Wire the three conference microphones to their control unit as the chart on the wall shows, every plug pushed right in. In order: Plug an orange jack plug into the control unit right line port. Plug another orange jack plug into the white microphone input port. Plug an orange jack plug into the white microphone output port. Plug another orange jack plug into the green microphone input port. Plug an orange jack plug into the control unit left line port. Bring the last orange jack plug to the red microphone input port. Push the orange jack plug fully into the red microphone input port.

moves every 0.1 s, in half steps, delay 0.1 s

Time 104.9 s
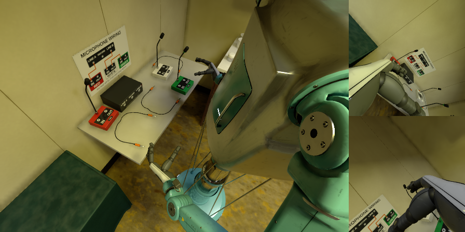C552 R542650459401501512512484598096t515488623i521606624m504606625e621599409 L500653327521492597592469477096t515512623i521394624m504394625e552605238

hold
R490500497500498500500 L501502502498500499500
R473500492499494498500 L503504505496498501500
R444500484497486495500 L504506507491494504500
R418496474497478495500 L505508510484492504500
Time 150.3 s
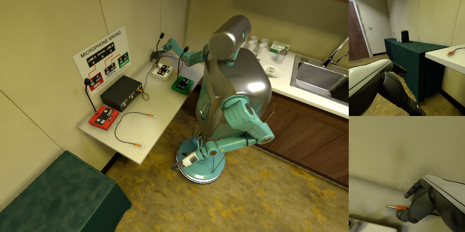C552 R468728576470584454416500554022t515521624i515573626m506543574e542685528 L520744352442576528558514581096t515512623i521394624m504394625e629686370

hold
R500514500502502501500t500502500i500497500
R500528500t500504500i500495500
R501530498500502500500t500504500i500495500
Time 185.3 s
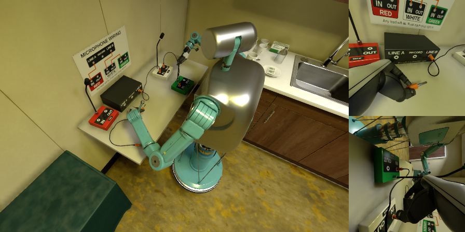C552 R519704544436576498494492400024t515520624i515573626m506544574e603669527 L456723431544566560589474464003t517466624i516442626m506455563e498696333

L485498502496460491500
L485500502495460490500
L485500502495462490500
L485500502496462491500
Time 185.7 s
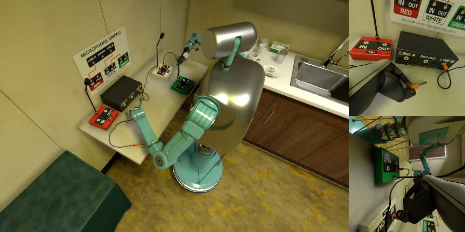C552 R519704544436577498494492400024t515520624i515573626m506544574e603669527 L452723432531565569594466491003t517466624i516442626m506455563e502699338

L487500502496462491500
L486500504495462490500t502489497i502511496
L486500504495460490500
L484500504495460490500
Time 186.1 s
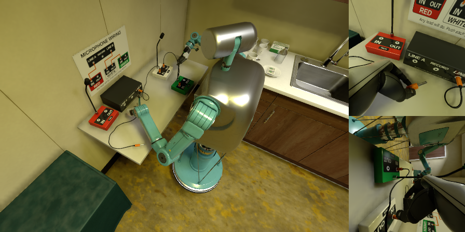C552 R519704544436577498494492400024t515520624i515573626m506544574e603669527 L449723432515566574590459518003t517467624i516442626m506455563e506703345

L486502504496462493500
L486502506496462493500
L486502506495462490500e495500540
L486502506495462490500e477490529
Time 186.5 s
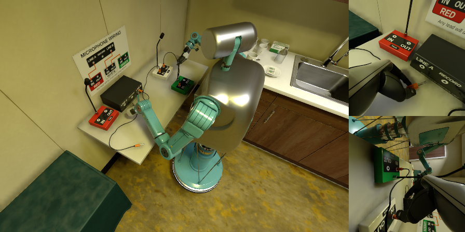C552 R519704544436577498494492400024t515520624i515573626m506544574e603669527 L445723433499567574578454543003t517467625i516442626m506455563e507704355

L486504506495462490500i501510497e467484522
L486504506496460491500e464480523
L488502507496460491500e464480525
L491502508495462490500e468480530
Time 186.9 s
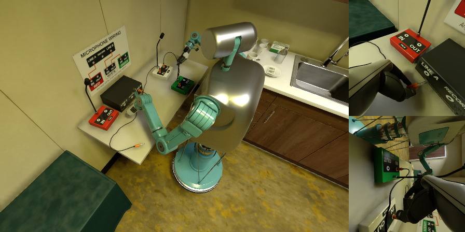C552 R519704544436577498494492400024t515520624i515573626m506544574e603669527 L441724434483570569559451564003t517466624i516442626m506455563e500700359

L494502507496466493500e482486534
L494502505497476495500
L499500504499486496500
L500500500499494498500
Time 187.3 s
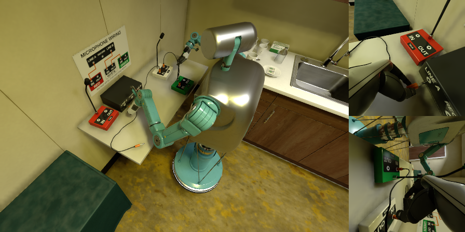C552 R519704544436577498494492400024t515520624i515573626m506544574e603669527 L440724435472573563542450576003t517466624i516441626m506455563e498698365

hold
hold
hold
L497498503499498498500
L494498507497496495500
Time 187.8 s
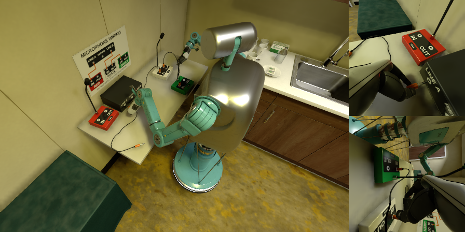C552 R519704544436577498494492400024t515520624i515573626m506544574e603669527 L440724435472573562540450577003t517466624i516441626m506455563e498698366

L491500508
L493500504
L491500504
L490500505
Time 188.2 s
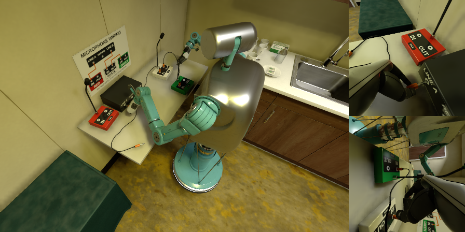C552 R519704544436577498494492400024t515520624i515573626m506544574e603669527 L438724436473575561538450578003t517466624i516441626m506455563e497697368

L490500505
L490500505
hold
hold
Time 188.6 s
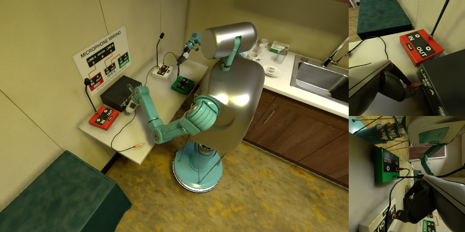C552 R519704544436577498494492400024t515520624i515573626m506544574e603669527 L436724438473575561538450578003t517466624i516441626m506455563e496696369

hold
L496500501t501487496i502515494
L493500504t502486496i503516494
L488500507
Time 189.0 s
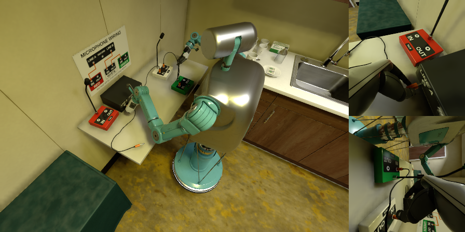C552 R519704544436576498494492400024t515520624i515573626m506544574e603669527 L436724438473575561538450578003t517466624i516442626m506455563e496696370

L485500508t503482494i503518493
L480498511t503479492i503521491
L478498512t503477491i504524489
L476498512t505474489i505527487
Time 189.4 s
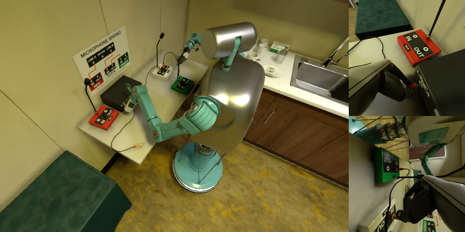C552 R519704544436576498494492400024t515520624i515573626m506544574e603669527 L433724439473575560538450578002t515465624i516442626m506455563e494694372

L475498514t506472488i506530485
L477498514t506470487i506531484
L480498511
L480498511t504470486
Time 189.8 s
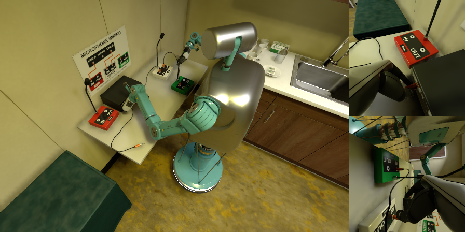C552 R520704544436576498494492400024t515520624i515573626m506544574e603669527 L431724440473575560537450578001t515465624i516442626m506455563e493693374

L480498511
hold
hold
hold
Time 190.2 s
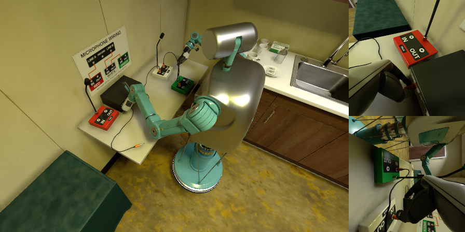C552 R520704544436576498494492400024t515520624i515573626m506544574e603669527 L430724441473575560537450578001t511464623i516442626m506455563e493692374

L490500507t504485495i503517494
L494500505t501500500i500501500
L498500501t500501500i500499500
L500500500t501502500i500499499
L502500499t501502500i500499499
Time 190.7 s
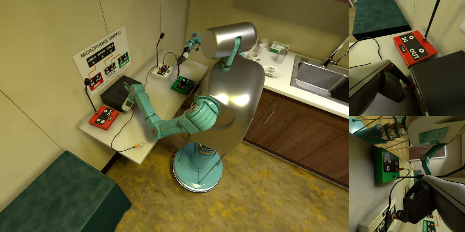C552 R519704544436577498494492400024t515520624i515573626m506544574e603669527 L430724441473575561538450578004t510466624i515440626m506455563e493693374

L502500499t501502500i500498500
L503498497t502508500i500492500m500502503
L504494495t503512501i500487500m500501504
L505484489i500490500m500501507
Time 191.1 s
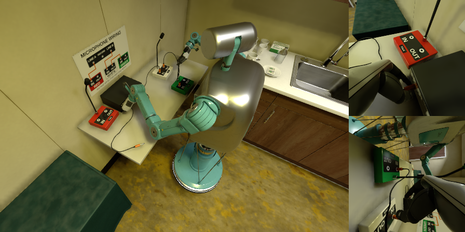C552 R519704544436577498494492400024t515520624i515573626m506544574e603669527 L430724440472574561538450578011t512472624i516434626m506456564e493693373

L506474485m500500506e494500484
L507470483t501502500m500500506
L507472483m500500504
L505484489t501500500m500500503
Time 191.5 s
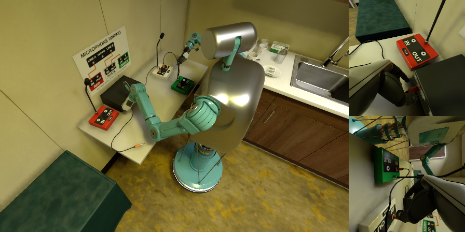C552 R519704544436576498494492400024t515520624i515573626m506544574e603669527 L432718437472574561538450578023t514479625i516427626m506457572e492693370

hold
L500500500i500501500
hold
hold
L501494498501506502500e494500486
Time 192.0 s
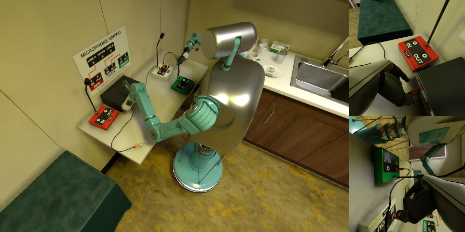C552 R519704544436577498494492400024t515520624i515573626m506544574e603669527 L432717436472575561538450578022t515479625i516427626m506457574e492693370

L502488492503514505500e488498471
L504480480502524507500e489502453
L506476471502532509500e493504440
L509474463503538511500
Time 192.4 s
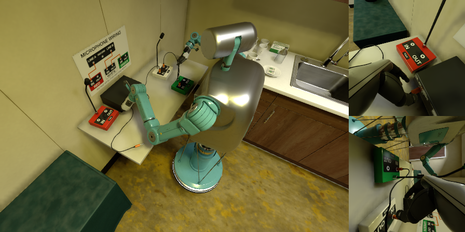C552 R519704544436576498494492400024t515520624i515573626m506544574e603669527 L433714434477573565549451572022t515479625i516427626m506457574e490694361

L511476455503538511500
L510480451504538509500
L511484449504538509500
L511488449505538510500
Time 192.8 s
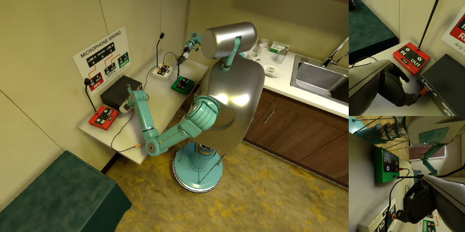C552 R519704544436576498494492400024t515520624i515573626m506544574e603669527 L436709425490570571570455555022t515479625i516427626m506457574e491694344

L513490450505538512500
L513492450503536511500
L511494447504536509500e510470409
L511496447504538509500
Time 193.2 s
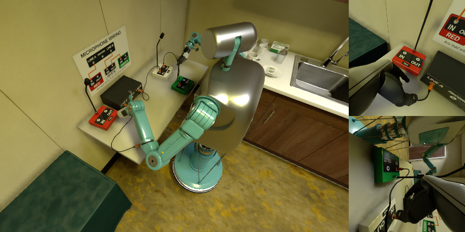C552 R519704544436576498494492400024t515520624i515573626m506544574e603669527 L439707414504568573586460532022t515479625i516427626m506457574e494690325

L511498447503538511500
L513500450505538512500
L513502450505538510500
L513504450504536509500
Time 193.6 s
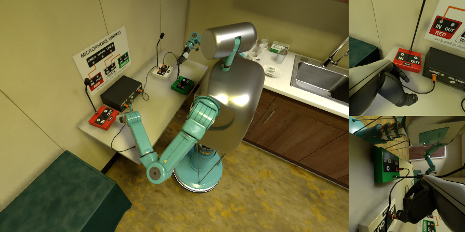C552 R519704544436576498494492400024t515520624i515573626m506544574e603669527 L443707403519567572594467506022t515479625i516427626m506457574e498681309

L513504450503536511500
L513506450503538511500
L513508450504538509500
L512512451504538509500
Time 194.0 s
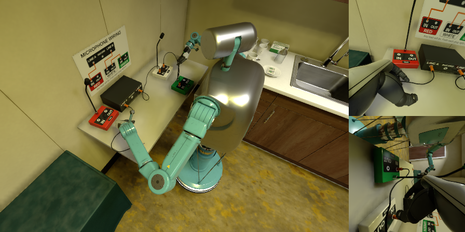C552 R519704544436576498494492400024t515520624i515573626m506544574e603669527 L446708392532568566595475480022t515479625i516427626m506457574e500669298

L512512451503538511500
L513514454503538511500
L515518454503538511500
L517522457505538512500
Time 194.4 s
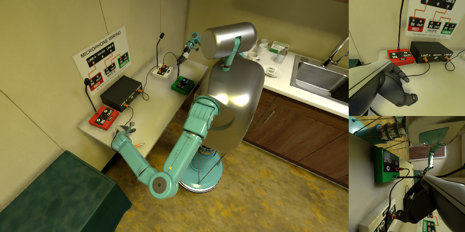C552 R519704544436576498494492400024t515520624i515573626m506544574e603669527 L449711382544570557587483454022t515479625i516427626m506457574e503666294

L514526458505538512500
L515530463503538511500
L514534467503538511500
L514540473503538511500
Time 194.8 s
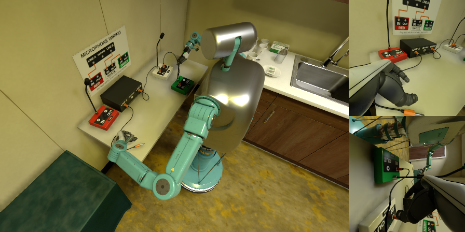C552 R519704544436576498494492400024t515520624i515573626m506544574e603669527 L453716373552572546573491432022t515479625i516427626m506457574e504671296

L512544479501538511500
L510542488501538511500
L506534495503536511500
L504524499502530509500
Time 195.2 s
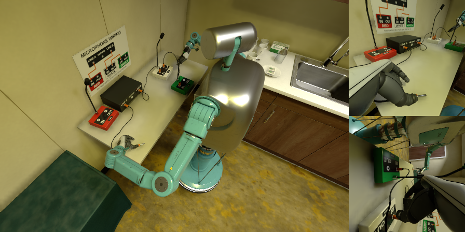C552 R519704544436577498494492400024t515520624i515573626m506544574e603669527 L455725369557576533552498415022t515479625i516427626m506457574e501677302

L502514501501520504500
L502508501499510502500
hold
L500500500
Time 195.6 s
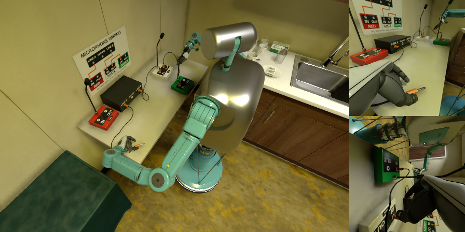C552 R519704544436577498494492400024t515520624i515573626m506544574e603669527 L456728369558577526541500409022t515479625i516427626m506457574e499678305

hold
hold
L500514500t500494500i499506500
L500528500
L500530500t500494500i500507500
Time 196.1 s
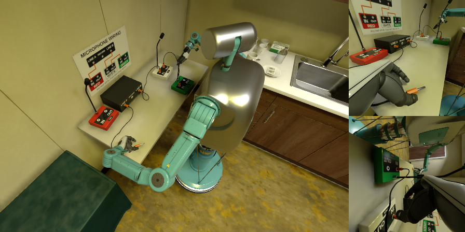C552 R519704544436577498494492400024t515520624i515573626m506544574e603669527 L456730369558577526541500409018t515477625i515430626m506457574e499679306

L500522500t500495500i500507500
L500512500t500495500i501507500
L500506500t500495500i501507500
Lt500495500i501507500
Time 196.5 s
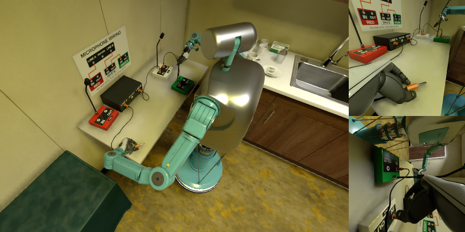C552 R519704544436576498494492400024t515520624i515573626m506544574e603669527 L456734369558577526541500409008t516470625i516438626m506457574e499680307

Lt499495500i500507500
Lt499498499i500504499
Lt500491497i502509496m500500499
Lt501484494i503516493m500500497
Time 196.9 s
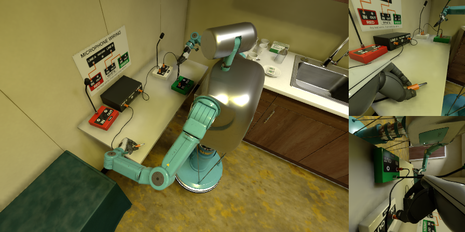C552 R519704544436576498494492400024t515520624i515573626m506544574e603669527 L456734369558577526541500409004t516469625i516443626m506457574e499680307

Lt501478492i504520491
Lm500500497
Lt500480493m500500497
Lt501481493m500500497
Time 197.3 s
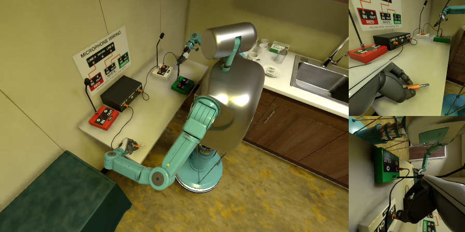C552 R519704544436576498494492400024t515520624i515573626m506544574e603669527 L456734369558577526541500409001t516467624i523444626m506456571e499680307

Lt502481493i496520491m500500497
hold
Lt504481494m500500497
hold
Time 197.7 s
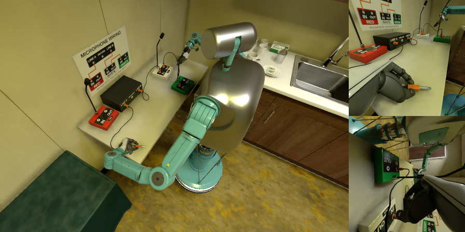C552 R519704544436576498494492400024t515520624i515573626m506544574e603669527 L456734369558577526541500409000t515466624i525445626m506456567e499680307

Lt506481493i495520490m500500497
L500500500
L500492500500498506500t507480493i498522490m500499498
L500478500500496513500t504482494i503516494
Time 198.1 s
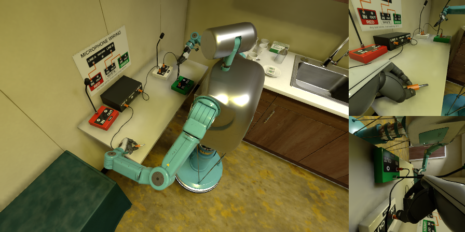C552 R519704544436577498494492400024t515520624i515573626m506544574e603669527 L456734369558577526542500409002t519467624i516444625m507456564e500680306

L497458503500492523500t501488497i502510497m500499499
L489440509497488532500t498490497i501508497
L478432517498488537500
L470430525498488537500t498491497i502510496
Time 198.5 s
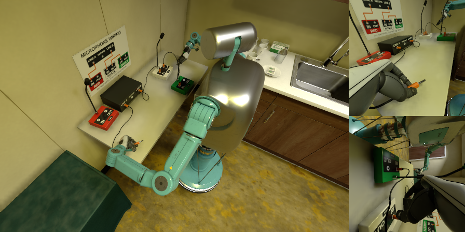C552 R519704544436576498494492400024t515520624i515573626m506544574e603669527 L454724370540587528547506412003t520467624i516443626m507455563e504673298

L460436530496488536500
L453442534494486536500
L447450539494486536500
L446456541493488538500t499489497i502511497
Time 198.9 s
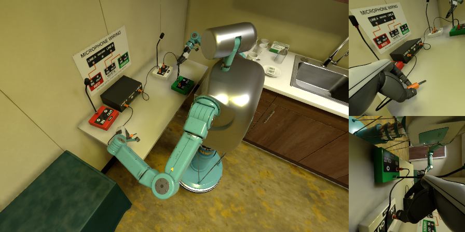C552 R519704544436577498494492400024t515520624i515573626m506544574e603669527 L444712376513596526552516416003t519467624i516443625m507455563e501668296

L444462542493488538500
L442466543493488538500t499487496i502513495
L439472545491488537500t500486496i502516494
L437476546489486536500t500484495i502518493
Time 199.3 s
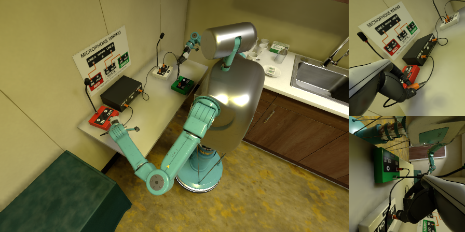C552 R519704544436577498494492400024t515520624i515573626m506544574e603669527 L430704385486597520553525419003t518467624i517443626m507455563e495672303

L437482546489486536500t501481494i503519492
L436486548489486536500t501479493i504521491
L434492547487486536500
L434498547486486535500
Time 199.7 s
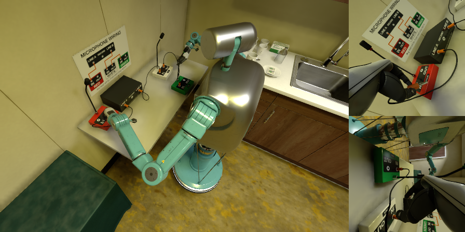C552 R519704544436577498494492400024t515520624i515573626m506544574e603669527 L416700394460591510554532422002t518467624i516443626m507455563e490680317

L434506547486486535500
L434512547486484533500
L437524546484484533500
L442536543482484534500
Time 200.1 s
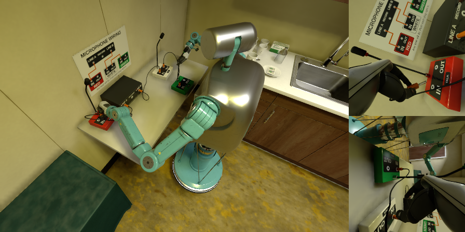C552 R519704544436577498494492400024t515520624i515573626m506544574e603669527 L401700404439579496554538424002t518466624i516443626m507455563e487688335

L456544535482484534500
L472548523485484531500t500480493
L488542511487486523500
L499532504489490516500
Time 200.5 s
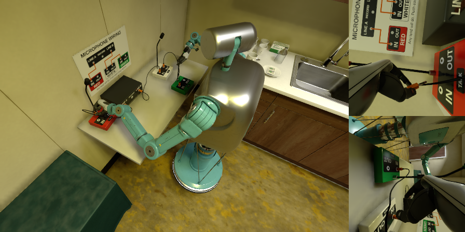C552 R519704544436577498494492400024t515520624i515573626m506544574e603669527 L392708410424562480553541426002t518467624i516443626m507455563e491695350

L502520501t499483494i503519492
L500510500499498504500t498489497i502512496
Lt499491497i502510496
L501502498t499491497
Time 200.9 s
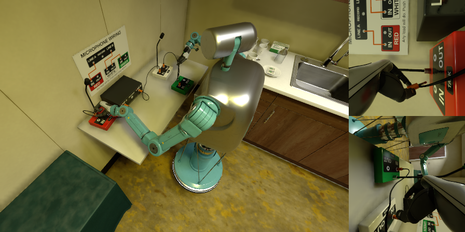C552 R519704544436577498494492400024t515520624i515573626m506544574e603669527 L392711410422557475553541426003t516467625i516443626m507455563e493696352

hold
L504504495
L512508489
L515512484
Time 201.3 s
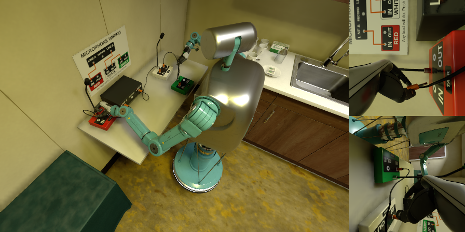C552 R519704544436577498494492400024t515520624i515573626m506544574e603669527 L392711409422557475553541426004t516468624i516443625m507455563e494697351

L516514482
L512510487
L508506494
L502500499
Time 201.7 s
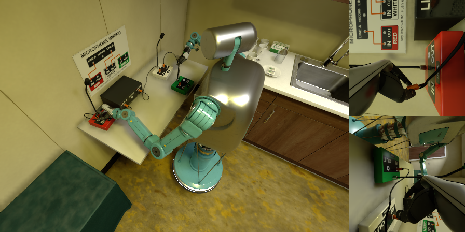C552 R519704544436576498494492400024t515520624i515573626m506544574e603669527 L395713406422557475553541426004t516468624i516443625m507455563e497698348

hold
hold
L497500503
L494500507
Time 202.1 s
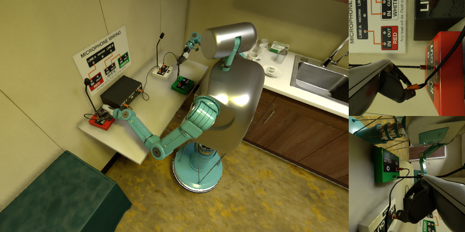C552 R519704544436576498494492400024t515520624i515573626m506544574e603669527 L395713406422557475554541426004t516468624i516443625m507455563e497698349

L494504505
L498508501t501490497i501510497
L500512500
L500510500
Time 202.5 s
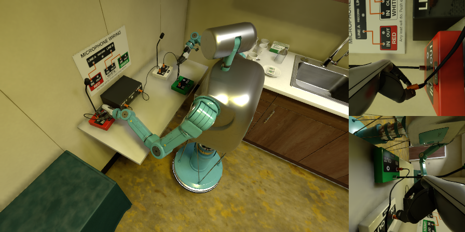C552 R519704544436577498494492400024t515520624i515573626m506544574e603669527 L394715407422557475553541426003t516467624i516443626m507455563e497698350

L496506505
L493500508
L492500512
L492502514
